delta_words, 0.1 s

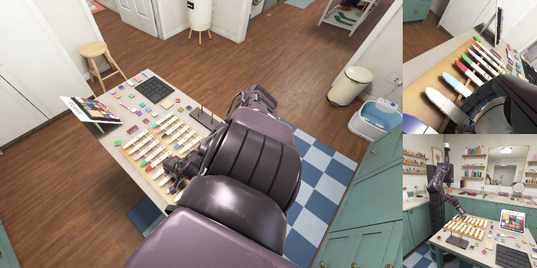R -118 690 274, -5 100 -2, -73 -3 68, 14, tips 13 25 105, 20 53 106, 6 52 106, -8 34 55, -18 33 50. Base. Head -64 56. Camera 706, 0 83 56, 100 0 0

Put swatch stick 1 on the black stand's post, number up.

R right 2 up 17 away 5 cw 1 close 14t501512497i499494499m499494498r500500498l500500499 B500500500 E500500
